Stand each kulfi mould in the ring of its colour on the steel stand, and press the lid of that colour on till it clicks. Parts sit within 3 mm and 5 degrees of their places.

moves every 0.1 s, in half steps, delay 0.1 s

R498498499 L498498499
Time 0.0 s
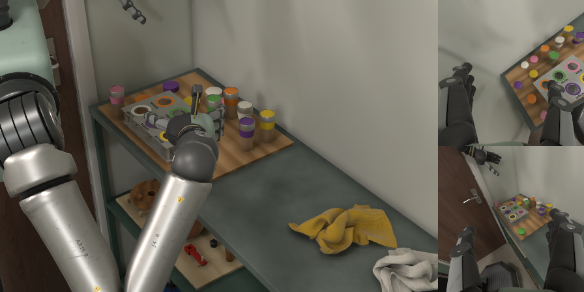C535 R477699560486529595599513510126t500425645i523574647m500574647r477574647e455724445 L443694699570566529500540408126t500576645i523426647m500426647r477426647e430600641

Lt500496500i500504500m500504500r500504500
L496496498t500492500i500508500m500508500r500508500e491490496
Lt500490500i500510500m500510500r500510500e486488496
Lt500490500i500510500m500510500r500510500
Lt500491500i500510500m500510500r500510500
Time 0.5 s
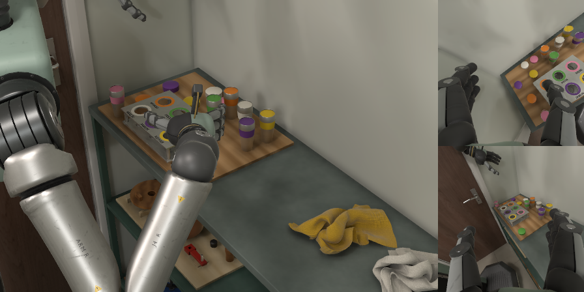C535 R477699560486529595599513510126t500425645i523574647m500574647r477574647e456724445 L442694699570566528500540408111t500566645i523437647m500437647r477437647e428598641

Lt500492500i500510500m500510500r500510500
Lt500494500i500511500m500511500r500511500
Lt500494500i500511500m500511500r500511500
Lt500493500i500511500m500511500r500511500
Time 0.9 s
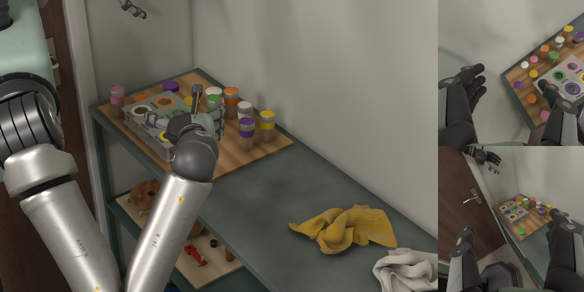C535 R477699560486529595599513510126t500425645i523574647m500574647r477574647e456724445 L443694699570566528500540408092t500558646i523448647m500448647r477448647e429598641

L496496498t500492499i500511500m500511500r500511500
Lt500491499i500510500m500510500r500510500
L497498497t500491500i500505500m500505500r500505500
Lt500490500i500504500m500504500r500504500
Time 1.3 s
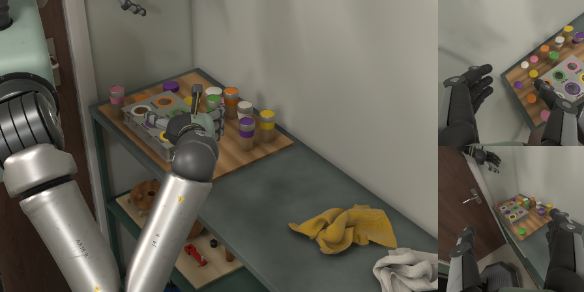C535 R477699560486529595599513510126t500425645i523574647m500574647r477574647e456724445 L442694699570566529500540408072t500550645i523461647m500461647r477461647e428598641

Lt500490500i500502500m500502500r500502500
Lt500497500i500504500m500504500r500504500
Li500501500m500501500r500501500
Lt500498500 B500499500
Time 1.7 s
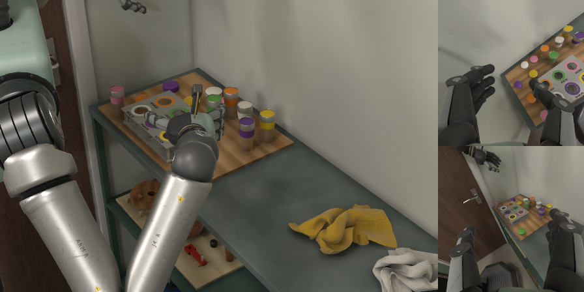C535 R477699560486529595599513510126t500425645i523574647m500574647r477574647e456724445 L442694699570566529500540408061t500542645i523464647m500464647r477464647e428598641

Lt500495499i500501499m500501499r500501499 B501493498
Lt500487498i500506499m500506499r500506499 B503483494
Lt500498500i500499500m500499500r500499500 B505471490
B506459487
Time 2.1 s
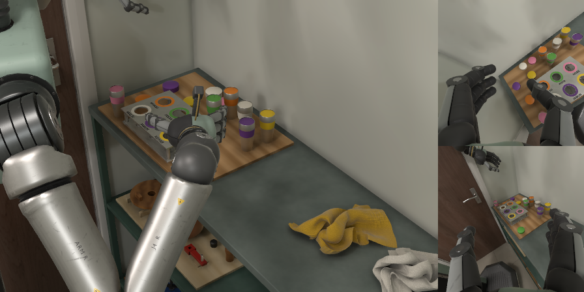C535 R480699554488530595599512509126t500425645i523574647m500574647r477574647e457724438 L447694694570566527498539408051t500535644i523467646m500467646r477467646e433598634

B508450484
B509444482
B509439480
B509435479
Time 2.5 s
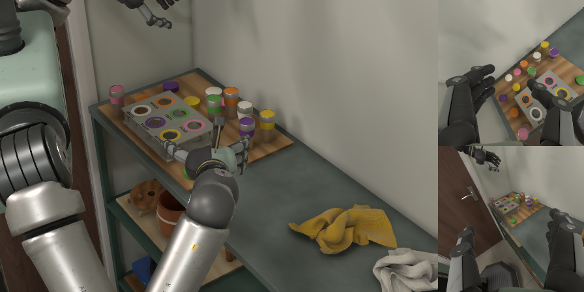C535 R491699525493529595599513504126t500425645i523574647m500574647r477574647e461724412 L466694666572566524493540409057t500538645i523463647m500463647r477463647e448598609

B509435478
B509437479
B509440480
B508447482
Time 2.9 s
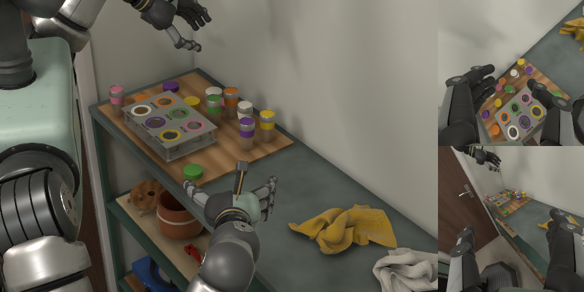C535 R501699497498529596599513498126t500425645i523574647m500574647r477574647e464724389 L483694639573566520488540409057t500538645i523463647m500463647r477463647e460598587

L496500505 B507454484
B506464488
B504474492
B502486496
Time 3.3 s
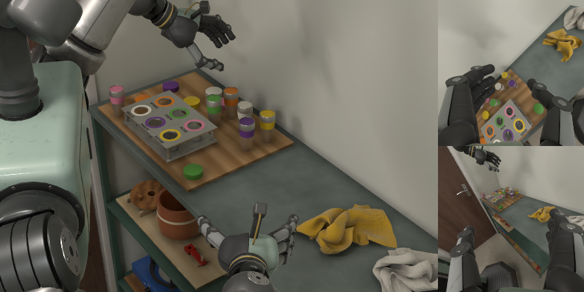C535 R507699474502529596599513494126t500425645i523574647m500574647r477574647e466724367 L496693617573566517485540410057t500538645i523463647m500463647r477463647e471598564

hold
hold
hold
R498500499
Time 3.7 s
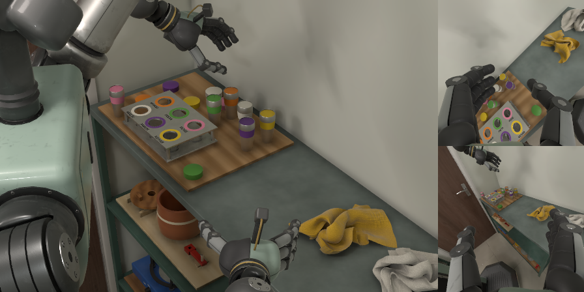C535 R507699473503530596599513493126t500425645i523574647m500574647r477574647e466724363 L496694616574566516484540410057t500538645i523463647m500463647r477463647e473598561

hold
hold
hold
hold
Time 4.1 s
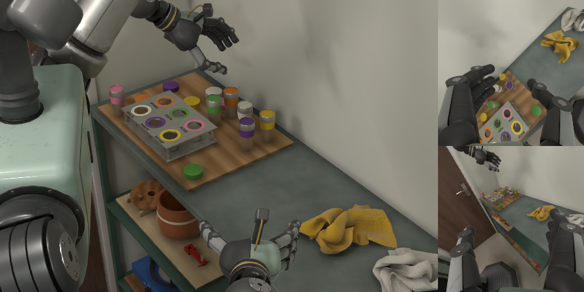C535 R507699472503529596599513493126t500425645i523574647m500574647r477574647e466724363 L497693615574566516484540410057t500538645i523463647m500463647r477463647e473598561

hold
L499500502496494498500e498496495
L502502505495486498500e492490492
L509510510491478496500e495494496
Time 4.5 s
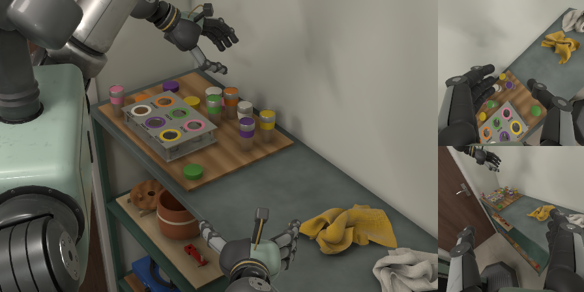C535 R507699473503529596599513493126t500425645i523574647m500574647r477574647e466724363 L497694616573565518489538408057t500538645i523463647m500463647r477463647e472597560

L512522516486474496500e518514499
L518538523485470495500e536534503
L523548528485468495500
L524552530483468495500
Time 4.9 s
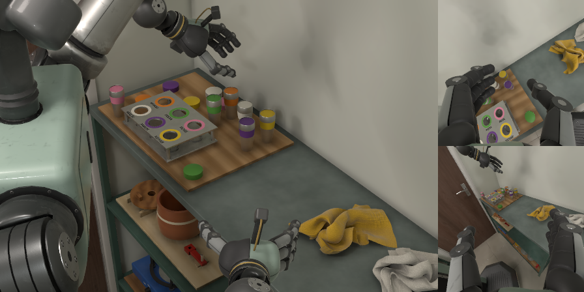C535 R507699472503529596599513493126t500425645i523574647m500574647r477574647e466724363 L501702621571566527510528404057t500538645i523463647m500463647r477463647e477602561

L522554529483468495500
L520558529485466495500
L520562529485466494500
L523566528485466494500e538548499
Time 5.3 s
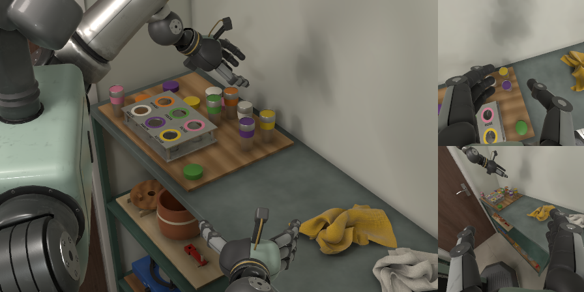C535 R507699473503529596599513493126t500425645i523574647m500574647r477574647e466724363 L506713627566567534531516406057t500538645i523463647m500463647r477463647e483609562

L523566528485468495500
L518564523485470495500
L513560519486472496500
L508548512488476497500
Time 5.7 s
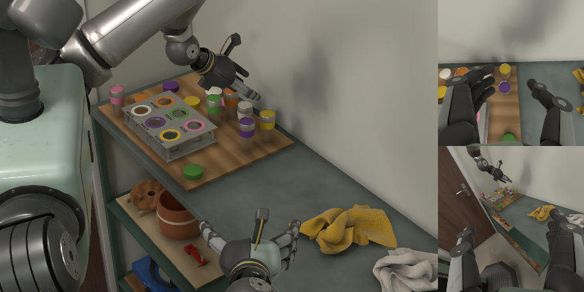C535 R507699472503529596599513493126t500425645i523574647m500574647r477574647e466724363 L511729634560569542555503416057t500538645i523463647m500463647r477463647e492621562

L503532503493484497500
L500514500
L498502499500498500500
hold
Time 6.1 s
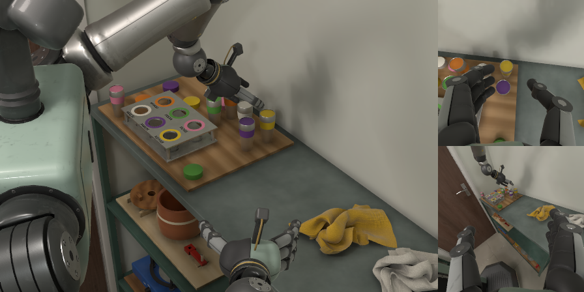C535 R507699472503529596599513493126t500425645i523574647m500574647r477574647e466724363 L512734635558569543561500420057t500538645i523463647m500463647r477463647e494625561

hold
L490504513e495504517
L482514525e493512532
L484532521e500528530
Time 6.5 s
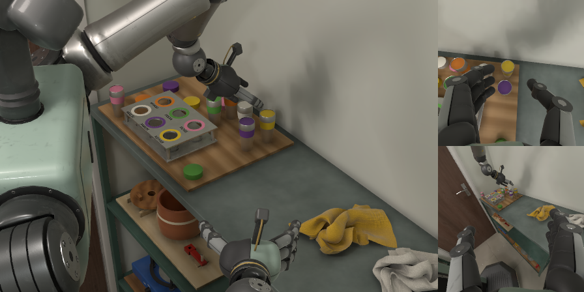C535 R507699472503529596599513493126t500425645i523574647m500574647r477574647e466724363 L511734636557569544561500420057t500538645i523463647m500463647r477463647e494625562

L492548509e508538521
L497556501e510544517
L498558499e508542517
L499554497
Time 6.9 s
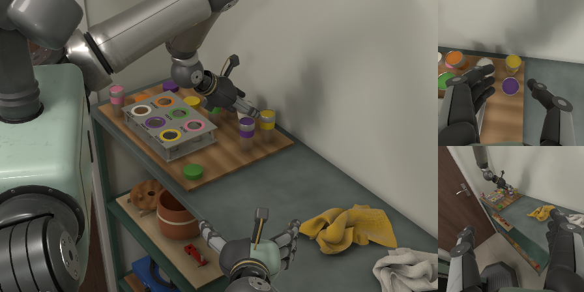C535 R507699472503529596599513493126t500425645i523574647m500574647r477574647e466724363 L509747639557569544561500420057t500538645i523463647m500463647r477463647e494635570

L496546498t500498500i500502500m500502500r500502500
L496536498t500497500
L496524498t500492499i500504500m500504500r500504500
L499510497t500498500i500501500m500501500r500501500
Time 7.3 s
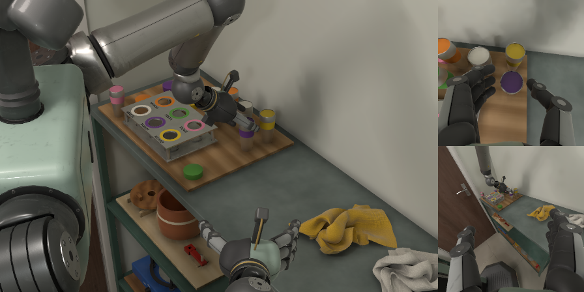C535 R507699473503529596599513493126t500425645i523574647m500574647r477574647e466724363 L509755639557569544561500420053t500536645i523465647m500465647r477465647e495642572

Lt500501500
hold
Lt500498500i500502500m500502500r500502500
Lt500494500i500506500m500506500r500506500
Lt500490500i500509500m500509500r500509500
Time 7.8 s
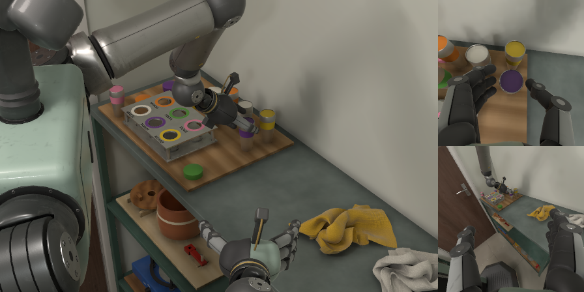C535 R507699472503529596599513493126t500425645i523574647m500574647r477574647e466724363 L509756638557569544561500420051t500535645i523466647m500466647r477466647e495642572

Lt500495500i500505500m500505500r500505500
Lt500495500i500505500m500505500r500505500
Lt500495499i500502499m500503499r500502499
Lt500486496i500507498m500508498r500507498
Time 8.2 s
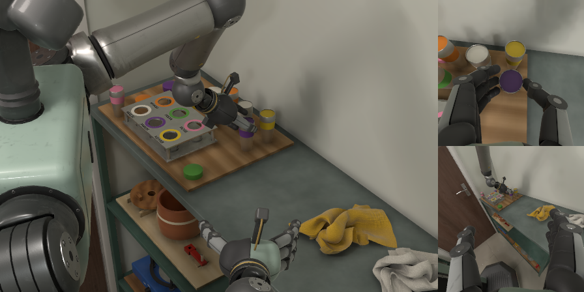C535 R507699472503529596599513493126t500425645i523574647m500574647r477574647e466724363 L509756638557569544561500420039t500529645i523474647m500472647r477474647e495642572

Lt500477492i500510497m500513497r500510497
Lt500480493
Li500507499m500518496r500509498
Lt500487495i500502500m500515496r500508498
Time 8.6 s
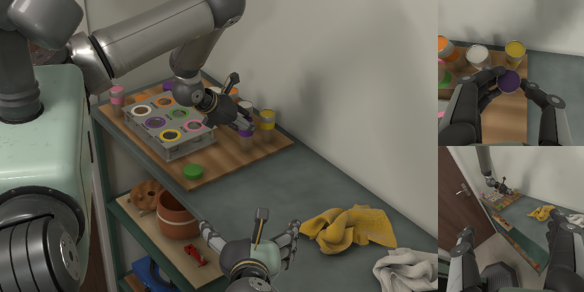C535 R507699472503529596599513493126t500425645i523574647m500574647r477574647e466724363 L509756638557569544561500420036t500523644i523483644m500470647r477477646e495642572

Lt500489497i500500501m500514497r500507499
Lt500491498i500498501m500512497r500506499
L498496499t500493498m500511497r500505499
L496482500500498500500t500494499i500497501m500510498r500504500
L491462500500496500500t500495499r500503500e496466489
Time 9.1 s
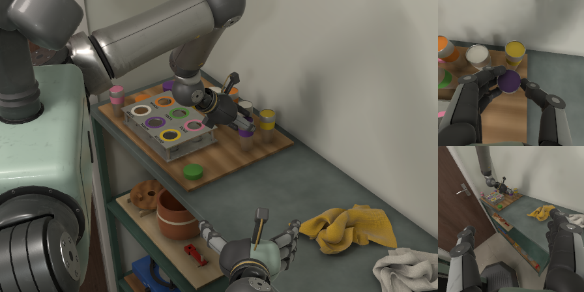C535 R507699473503529596599513493126t500425645i523574647m500574647r477574647e466724363 L509754639557569544561500421037t500525644i523482645m500470647r477477646e495641571

L472442503500490500500t500495499m500509498e490448487
L450434509501484503500t500496499i500498500r500502499e489448484
L428442514501482503500t500496499m500508498r500501499e485456495
L415454519500480500500t500497499i500497500e480466511
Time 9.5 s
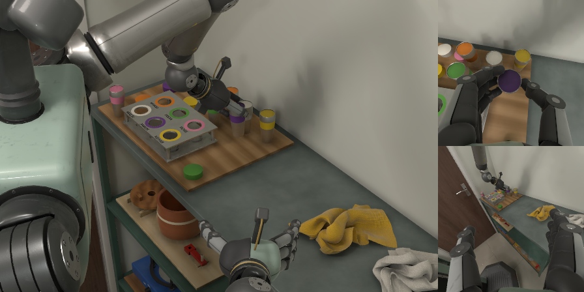C535 R507699472503529596599513493126t500425645i523574647m500574647r477574647e466724363 L500742641551570550569501427037t500526645i523480646m500471647r477477646e493630569

L405468522500478500500t500496499m500510498e480480522
L403478523499478502500t500494498i500499500e480488526
L401484522501480503500t500492498i500502500m500511498r500502500e477494533
L401488522502480501500t500491498e471498542
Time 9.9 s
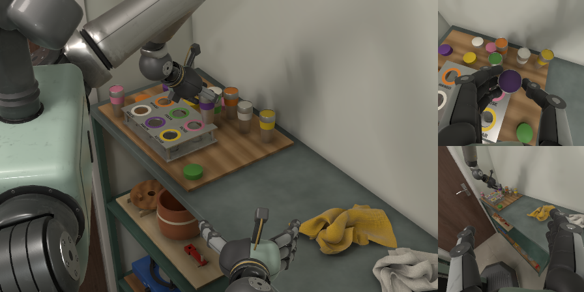C535 R507699473503529596599513493126t500425645i523574647m500574647r477574647e466724363 L482738645543571556578501438037t500526645i523478646m500472647r477477646e489627573

L401492522500478500500t500490498r500503500e471502542
L401496522499478502500t500491498e474506539
L409502519501478503500t500492498m500509498e475512537
L416506518501478503500t500494498i500499500r500502499
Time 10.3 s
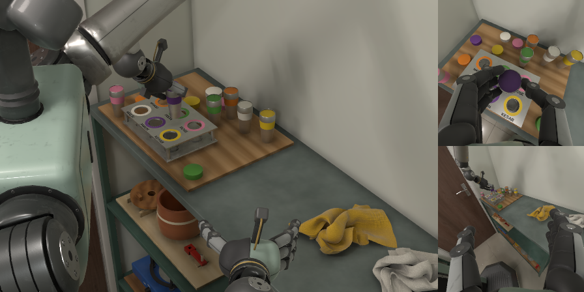C535 R507699473503529596599513493126t500425645i523574647m500574647r477574647e466724363 L458737650532571563588503453037t500526645i523480646m500471647r477477646e481628585

L440508513502482501500t500495498m500508498r500501499
L464506506502488501500t500496499i500498500
L485502500500494500500
L495498498t500494498i500501500m500510497
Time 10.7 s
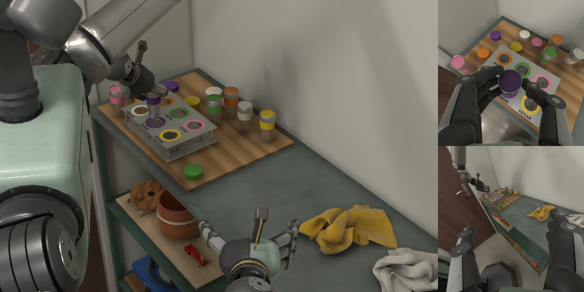C535 R507699473503529596599513493126t500425645i523574647m500574647r477574647e466724363 L449739652525571566592503461037t500526645i523478646m500471647r477477646e480630588

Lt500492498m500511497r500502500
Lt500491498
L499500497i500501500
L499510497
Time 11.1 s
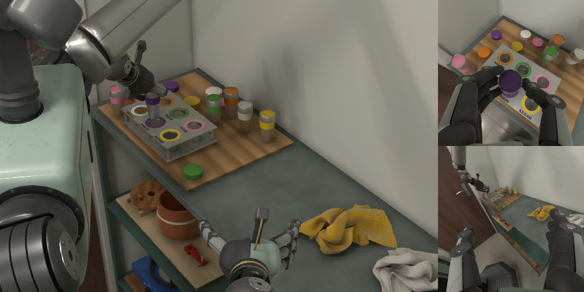C535 R507699473503529596599513493126t500425645i523574647m500574647r477574647e466724363 L449739652525571566592503461037t500526645i523480646m500472647r477478646e479630588

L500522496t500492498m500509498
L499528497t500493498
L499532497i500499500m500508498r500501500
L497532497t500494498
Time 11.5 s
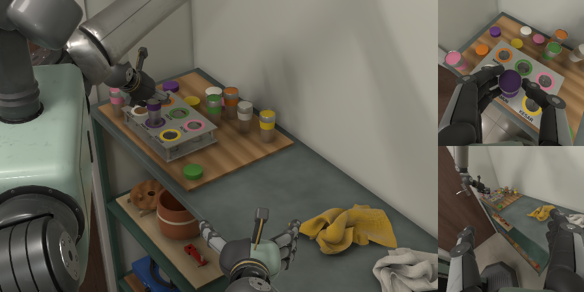C535 R507699473503529596599513493126t500425645i523574647m500574647r477574647e466724363 L450744652525571566592503461037t500526645i523480646m500471647r477478646e480633589

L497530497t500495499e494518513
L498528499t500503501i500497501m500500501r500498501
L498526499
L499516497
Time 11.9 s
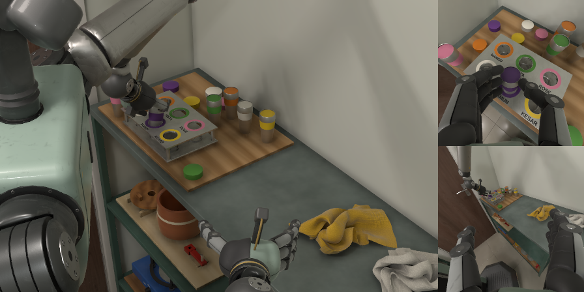C535 R507699472503529596599513493126t500425645i523574647m500574647r477574647e466724363 L449751652525571566592503461028t500523644i523478646m500477646r477478646e479638592

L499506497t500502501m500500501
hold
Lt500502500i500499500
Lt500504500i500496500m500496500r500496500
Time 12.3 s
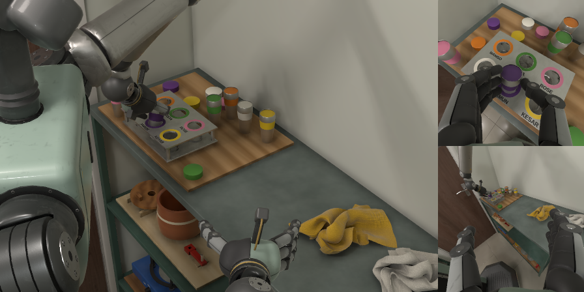C535 R507699472503529596599513493126t500425645i523574647m500574647r477574647e466724363 L449752652525571566592503461033t500526645i523477646m500475647r477477647e479640593

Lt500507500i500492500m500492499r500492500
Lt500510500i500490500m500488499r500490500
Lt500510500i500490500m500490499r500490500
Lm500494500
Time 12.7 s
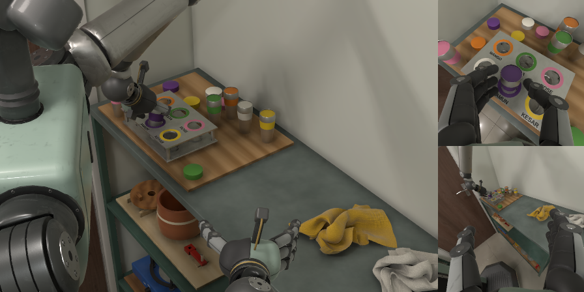C535 R507699473503529596599513493126t500425645i523574647m500574647r477574647e466724363 L450752652525571566592503461051t500534645i523467647m500465647r477467647e479640593

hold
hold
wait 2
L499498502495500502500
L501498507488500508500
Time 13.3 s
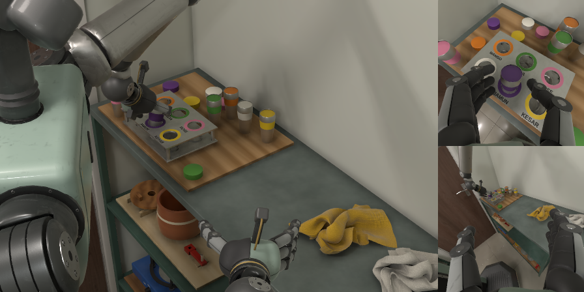C535 R507699473503529596599513493126t500425645i523574647m500574647r477574647e466724363 L450753652525572565592503461058t500538645i523464647m500463647r477464647e479639593

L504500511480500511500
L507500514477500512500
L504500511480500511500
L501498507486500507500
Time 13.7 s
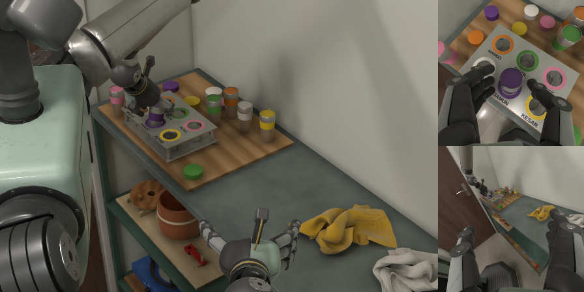C535 R507699473503529596599513493126t500425645i523574647m500574647r477574647e466724363 L451753654519581555592505461058t500538645i523464647m500463647r477464647e480637590

L500498504494500504500
hold
L499498497
L497498497500500500500t500498500i500502500m500502500r500502500
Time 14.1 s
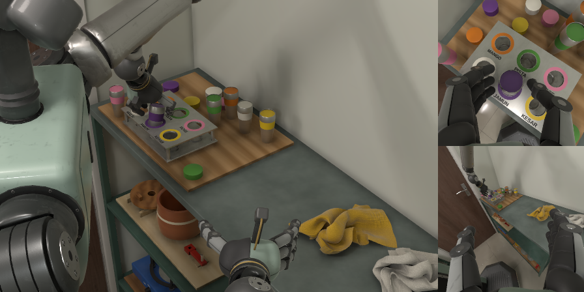C535 R507699473503529596599513493126t500425645i523574647m500574647r477574647e466724363 L451753655517584551592505461058t500538645i523464647m500463647r477464647e481637589

Lt500495500i500505500m500505500r500505500
L498498499t500491500i500509500m500509500r500509500
Lt500489500i500511500m500511500r500511500
Lt500495500i500505500m500505500r500506500
Lt500494500i500505500m500505500r500505500
